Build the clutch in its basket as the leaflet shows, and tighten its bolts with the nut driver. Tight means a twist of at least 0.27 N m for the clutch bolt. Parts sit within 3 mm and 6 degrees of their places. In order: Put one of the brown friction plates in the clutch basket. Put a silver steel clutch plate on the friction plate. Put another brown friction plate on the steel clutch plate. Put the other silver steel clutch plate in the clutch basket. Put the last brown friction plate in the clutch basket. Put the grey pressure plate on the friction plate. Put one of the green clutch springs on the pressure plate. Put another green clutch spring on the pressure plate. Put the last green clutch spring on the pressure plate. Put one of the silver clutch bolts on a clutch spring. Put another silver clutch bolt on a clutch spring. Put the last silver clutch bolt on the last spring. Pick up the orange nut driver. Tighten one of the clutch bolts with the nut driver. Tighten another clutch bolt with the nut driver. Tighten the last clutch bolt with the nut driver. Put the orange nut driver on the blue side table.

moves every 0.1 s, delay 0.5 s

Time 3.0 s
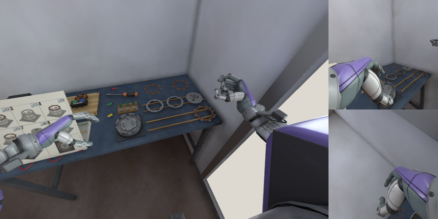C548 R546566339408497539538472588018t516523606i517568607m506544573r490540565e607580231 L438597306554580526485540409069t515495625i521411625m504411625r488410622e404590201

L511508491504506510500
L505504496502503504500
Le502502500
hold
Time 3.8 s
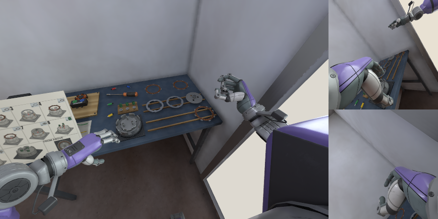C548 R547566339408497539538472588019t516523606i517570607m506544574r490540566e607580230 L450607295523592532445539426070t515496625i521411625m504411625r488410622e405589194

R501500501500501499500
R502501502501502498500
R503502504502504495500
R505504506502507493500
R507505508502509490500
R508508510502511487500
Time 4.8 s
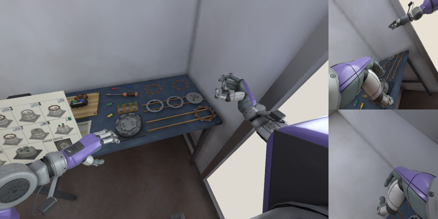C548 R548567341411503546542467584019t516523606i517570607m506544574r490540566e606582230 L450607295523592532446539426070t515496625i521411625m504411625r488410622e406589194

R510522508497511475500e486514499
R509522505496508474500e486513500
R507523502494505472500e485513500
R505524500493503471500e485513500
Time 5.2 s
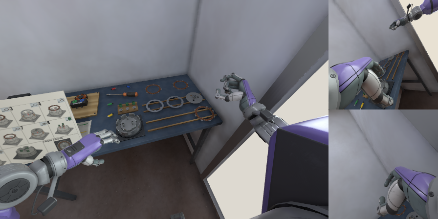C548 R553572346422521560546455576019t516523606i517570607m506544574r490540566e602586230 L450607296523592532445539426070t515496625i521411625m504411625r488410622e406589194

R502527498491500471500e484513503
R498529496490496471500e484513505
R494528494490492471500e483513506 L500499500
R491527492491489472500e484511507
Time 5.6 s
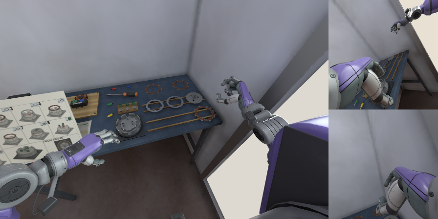C548 R558582349444548567538443573019t516523606i517570607m506544574r490540566e597591230 L450607295523592532446539426070t515496625i521411625m504411625r488410622e406589194

R489524491491487474500e484511508
R488521490492485476500e484510508
R488517490493484479500e486509508
R488514490495484482500e487507507
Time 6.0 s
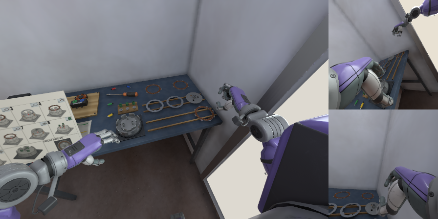C548 R559594348468574559512442580019t516523606i517570607m506544574r490540566e590596231 L450607295523592532446539426070t515496625i521411625m504411625r488410622e406589194

R488513491496485484500e488507507
R489509492497486487500e490505506
R492507493497488490500e493504506
R494504495498490492500e494503504
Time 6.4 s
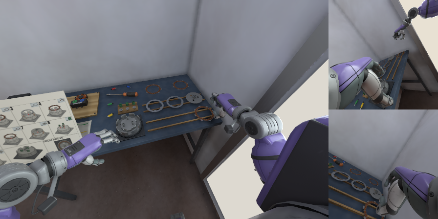C548 R555604343488588545477453585019t516523606i517570607m506544574r490540566e583601235 L450607296523592532446539426070t515496625i521411625m504411625r488410622e406589194

R496504496499494495500e496502503
R498500499500497498500e498501501
R499501499
hold
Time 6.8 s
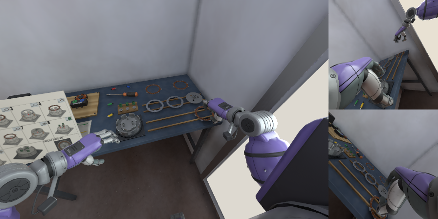C548 R551609339498592539451465580019t516523606i517570607m506544574r490540566e579603237 L450607296523592532446539426070t515496625i521411625m504411625r488410622e406589194

hold
hold
R500503500e507498500 L500504500499500500500e495497501
R501513499498500499500e521495499 L500513499498500500500e483491501
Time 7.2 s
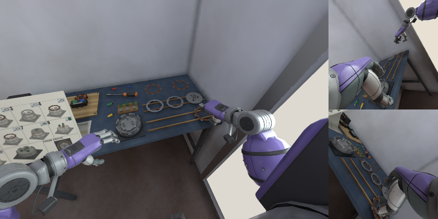C548 R549610338501593538443470576019t516523606i517570607m506544574r490540566e578603238 L450607295523592532446539426070t515496625i521411625m504411625r488410622e406589194

R501524498e532495498 L500522498498500500500e475488503
R500528498e533497498 L500526499499500499500e473491504
R500524500e529500501 L500524500e475494507
R500518501e526501504 L500520501502500500500e476495509
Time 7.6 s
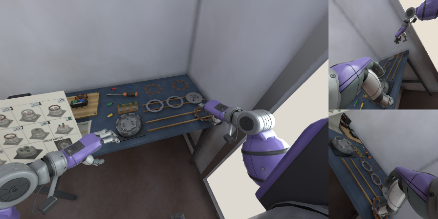C548 R549611338501593537443470576019t516523606i517570607m506544574r490540566e578603237 L450608295523592531446539426070t515496625i521411625m504411625r488410622e405588194

R499509503502500501500e522501506 L500511502e478496510
R499501503502500501500e519496506 L500503502502500501500e482491509
Re511494503 L500498502e489491506
R500498500501500500500 Le496494502
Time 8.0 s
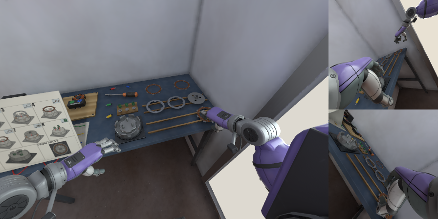C548 R552614328502594535443472577019t516523606i517570607m506544574r490540566e593594228 L452611286524593529446537425070t515496625i521411625m504411625r488410622e397577187

L500501500500500500500
L500501499
R500500500
Re491508498
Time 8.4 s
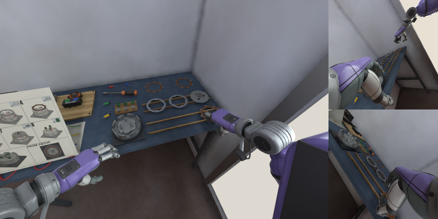C548 R553609325501593537443470576019t516523606i517570607m506544574r490540566e602587226 L454606282523592531445539426070t515496625i521411625m504411625r488410622e391568186

Re479518496
R500501500e471523495
Re468523496
Re467521497
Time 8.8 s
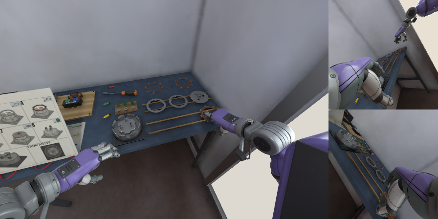C548 R553610325501593537443470576019t516523606i517570607m506544574r490540566e602587225 L454607282523592532445539426070t515496625i521411625m504411625r488410622e391568186

Re476514499
hold
hold
hold
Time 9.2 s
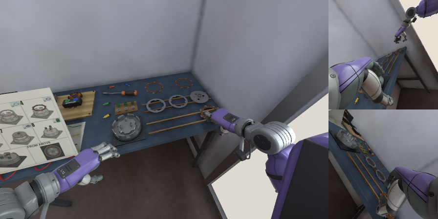C548 R553609325501593538443470576019t516523606i517570607m506544574r490540566e591595224 L454606282523592532445539426070t515496625i521411625m504411625r488410622e391568186

B502500502
B511500508
B524501518
B539503529
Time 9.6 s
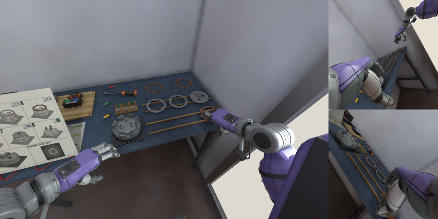C548 R553610325501593537443470576019t516523606i517570607m506544574r490540566e585599223 L454607282523592531445539426070t515496625i521411625m504411625r488410622e391568186

B550504538
B559505544
B564505548
B563505548
B560505546
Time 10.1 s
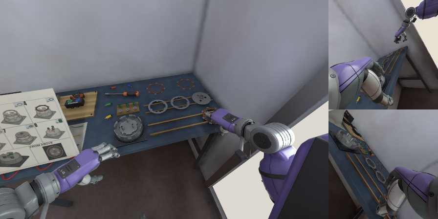C548 R553610325501593538443470576019t516523606i517570607m506544574r490540566e584599228 L453607283523592532445539426070t515496625i521411625m504411625r488410622e390568188

B553504541
B542503532
B530502522
B514501511
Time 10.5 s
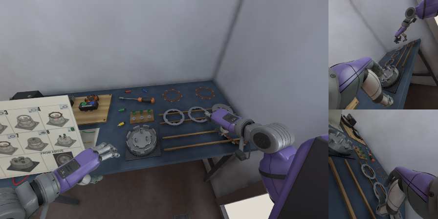C548 R553610325501593537443470576019t516523606i517570607m506544574r490540566e584598228 L454607282523592531446539426070t515496625i521411625m504411625r488410622e390568187

hold
hold
hold
hold
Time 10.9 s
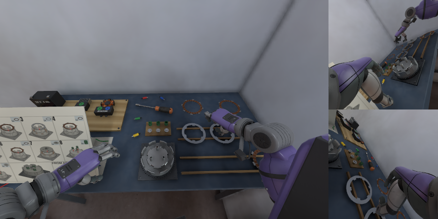C548 R553610325501593537443470577019t516523606i517570607m506544574r490540566e585598224 L454607282523592531445539426070t515496625i521411625m504411625r488410622e391567186

hold
hold
hold
R510503509499506501500
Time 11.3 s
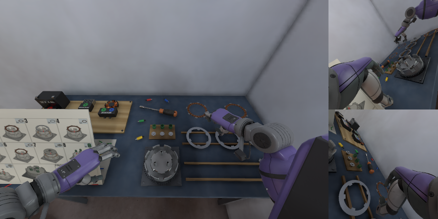C548 R553610325501593537443470576019t516523606i517570607m506544574r490540566e585599224 L454607282523592532445539426070t515496625i521411625m504411625r488410622e391568187

R522506521497513503500
R534509532495519504500
R542510538493524505500
R546512542493527505500
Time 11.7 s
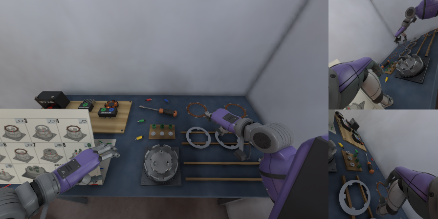C548 R553610325501593537443470576019t516523606i517570607m506544574r490540566e585598223 L454607282523592531445539426070t515496625i521411625m504411625r488410622e391568186

R548512544493528505500
R548512544493527505500e486502548
R548512544493528505500
R547513544493528505500
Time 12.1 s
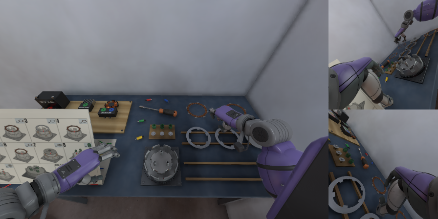C548 R563613334504595532460472587019t516523606i517570607m506544574r490540566e582601233 L454607282523592531445539426070t515496625i521411625m504411625r488410622e391568186

R549513544493528505500
R550512544493528504500
R548512543493527504500
R544513541494525504500
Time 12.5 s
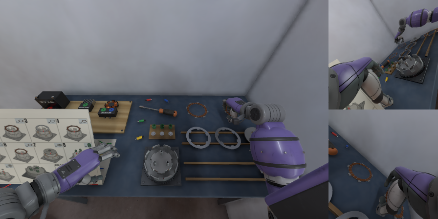C548 R582618351506598520498480598019t516523606i517570607m506544574r490540566e577602252 L454607282523592531445539426070t515496625i521411625m504411625r488410622e391568186

R537515533495521503500
R524518520497513501500
R512520509499506500500
R503515503
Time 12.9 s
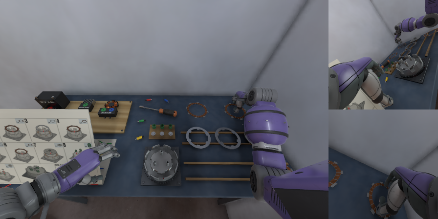C548 R602623369503600507538493592019t516523606i517570607m506544574r490540566e575594276 L454607282523592531445539426070t515496625i521411625m504411625r488410622e391568186

R501506501501501499500
hold
hold
hold
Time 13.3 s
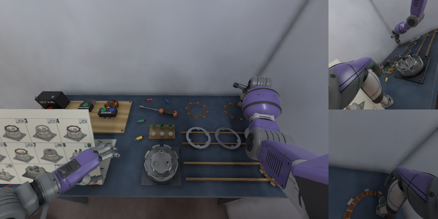C548 R615630380499600500559501580019t516523606i517570607m506544574r490540566e576582290 L454607282523592531445539426070t515496625i521411625m504411625r488410622e391568186

hold
hold
R500505500
R500510499
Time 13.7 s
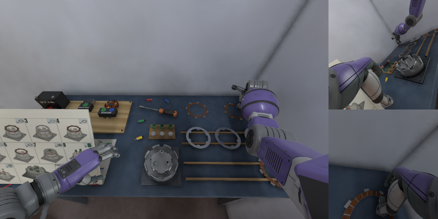C548 R616633381500600500561500580019t516523606i517570607m506544574r490540566e576582290 L454607282523592531445539426070t515496625i521411625m504411625r488410622e391568186

R500512499
R500511499
R500507500
hold
R500502500499500500500t501500500
hold
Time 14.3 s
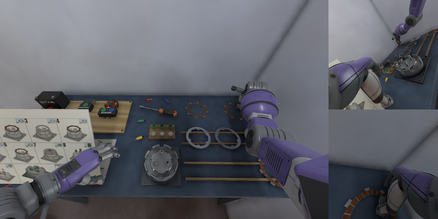C548 R616635380500600500561500580019t516523606i517570607m506544574r490540566e576582290 L454607282523592531445539426070t515496625i521411625m504411625r488410622e391568186

Ri500501501
Rt500503500i500498501
Rt500505500i500496501
hold
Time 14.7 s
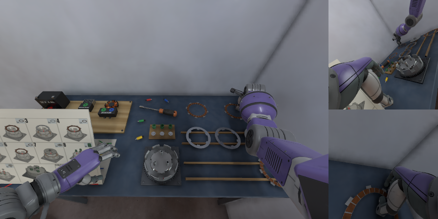C548 R616637381500600501561500580019t516523606i517570607m506544574r490540566e576582291 L454607282523592531445539426070t515496625i521411625m504411625r488410622e391568187

Ri501496500
Rt501502500i501496500
Ri500496501
Rt500502501i500496501
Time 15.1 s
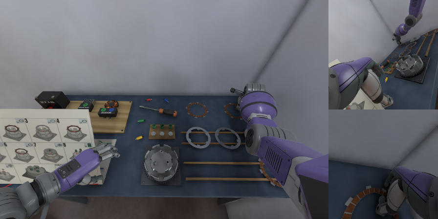C548 R616637381500600500561500580015t517526606i517568607m506544574r490540566e576582291 L454607282523592531445539426070t515496625i521411625m504411625r488410622e391568186

Rt500503501i500496501
Rt500504500i501495500
Ri500495500
Rt500500499i500499499
